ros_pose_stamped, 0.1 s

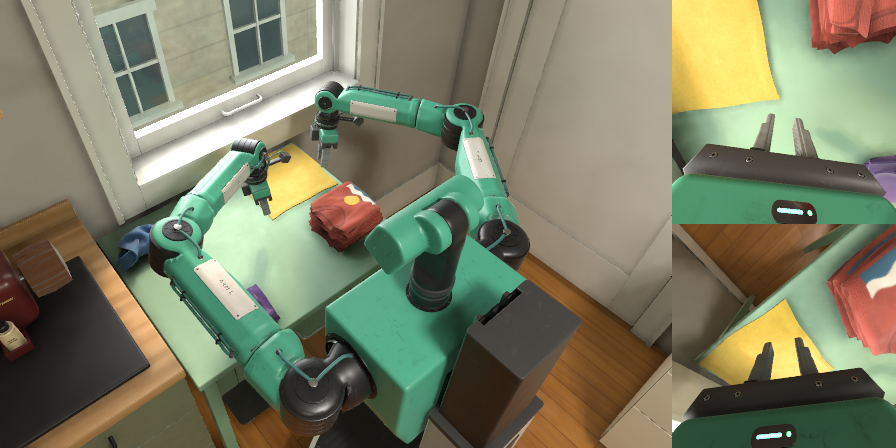R 715 -291 857, -2 16 -99, -89 44 8, 32. L 677 -49 841, -1 -12 -99, -93 35 -3, 28. Base. Camera -249 470 1912, 51 -44 -74, -64 -77 1
right_pose: {position: {x: 0.7154, y: -0.2909, z: 0.8570}, orientation: {x: -0.523, y: 0.849, z: 0.071, w: 0.034}}
right_gripper: {position: 0.0322}
left_pose: {position: {x: 0.6766, y: -0.0495, z: 0.8413}, orientation: {x: 0.566, y: -0.822, z: 0.046, w: 0.039}}
left_gripper: {position: 0.0275}
base: {forward: 0.0000, left: 0.0000, turn_left: 0.000}

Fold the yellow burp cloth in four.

right_pose: {position: {x: 0.7127, y: -0.2978, z: 0.8420}, orientation: {x: -0.581, y: 0.811, z: 0.061, w: 0.036}}
left_pose: {position: {x: 0.6896, y: -0.0657, z: 0.8328}, orientation: {x: 0.617, y: -0.785, z: 0.048, w: 0.042}}
base: {forward: 0.0002, left: -0.0001, turn_left: 0.000}
